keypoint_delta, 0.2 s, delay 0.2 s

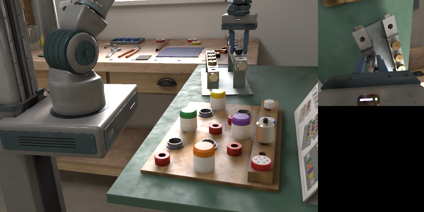R 260 262 1161, 0 100 0, -92 0 39, 33. Base. Camera 397, -2 36 93, 100 6 0

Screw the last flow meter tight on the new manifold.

R501499501500500537498500459 B500500500
